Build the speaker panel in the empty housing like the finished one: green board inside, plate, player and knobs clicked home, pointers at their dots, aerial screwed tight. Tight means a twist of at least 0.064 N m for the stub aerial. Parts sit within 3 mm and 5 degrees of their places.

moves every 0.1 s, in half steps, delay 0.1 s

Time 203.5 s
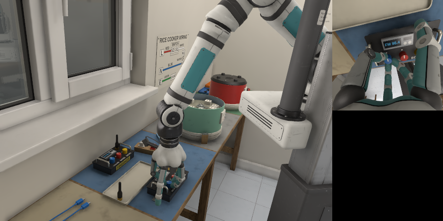C521 R511634425506600503600494496012t500488643i589471645m509512645r492512644l411471645e557483434

hold
R504508501
R504502501t500520486m486482486r512482487
R503500502t500507496m495494496r505494496
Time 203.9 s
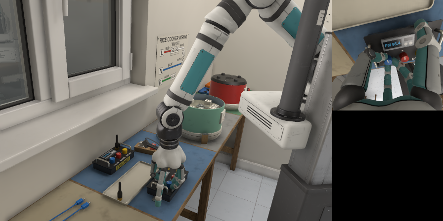C521 R511633425506600503600494496012t500487643i589471645m510512646r492512645l411471645e557483434

Rt500500499m499500500r501500500
Rt500499500m500500499r500500499
Rm500500499r500500499
Rt500500499m500500499r500500499
R502498501t500502499m499499500r501499500
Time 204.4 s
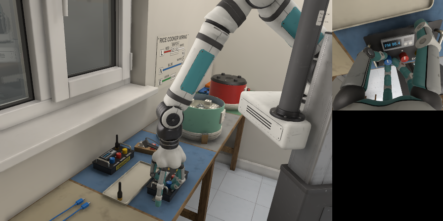C521 R511633425506600503600494496017t500485643i589471645m510513645r490514645l411471645e557482434

R500484500500500503500
R496470499497500508500t500495503i523493485m500501500r499501501l476493484
R490464497494500521500t500498501i521493486m498498498r500499499l478493486
R484464498490502535500t500500499i509497494m497496497r501498498l491497494
